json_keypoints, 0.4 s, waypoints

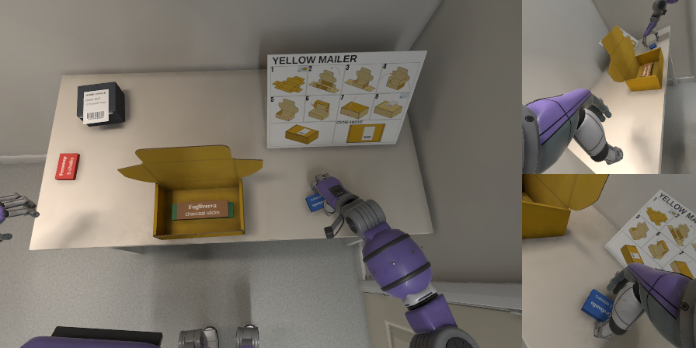R 525 -345 836, 0 0 -100, 94 33 0, 68, tips 15 6 125, 21 88 126, 4 89 125, -12 89 122. L 457 402 998, 7 -5 -100, -70 71 -9, 60, tips 15 -10 124, 21 -84 125, 4 -84 125, -12 -85 122. Base. Camera 314 -146 1721, 32 -3 -95, -4 -100 1
{"right": {"points": [525.3, -346.1, 955.9, 483.4, -360.2, 836.0, 566.3, -330.8, 835.8], "thumb": [14.7, 5.5, 124.6], "index": [21.3, 88.3, 125.6], "middle": [4.3, 88.6, 125.4], "ring": [-12.5, 88.9, 121.7]}, "left": {"points": [448.5, 408.1, 1117.9, 428.7, 429.7, 994.9, 484.6, 373.6, 1001.7], "thumb": [14.7, -9.6, 124.1], "index": [21.0, -84.0, 125.5], "middle": [3.8, -84.2, 125.1], "ring": [-12.4, -84.7, 121.7]}, "base": [0.0, 0.0, 0.000]}

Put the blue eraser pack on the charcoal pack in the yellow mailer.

{"right": {"points": [524.7, -345.9, 933.9, 483.7, -360.0, 813.8, 566.0, -330.9, 814.0], "thumb": [14.7, 5.4, 124.6], "index": [20.6, 87.8, 125.6], "middle": [4.4, 88.0, 125.5], "ring": [-12.5, 89.1, 121.7]}, "left": {"points": [449.2, 408.6, 1118.1, 429.0, 430.0, 995.1, 484.8, 373.4, 1002.0], "thumb": [14.8, -9.4, 124.1], "index": [21.0, -84.1, 125.5], "middle": [3.8, -84.4, 125.1], "ring": [-12.4, -84.9, 121.7]}, "base": [0.5, -0.1, 0.000]}
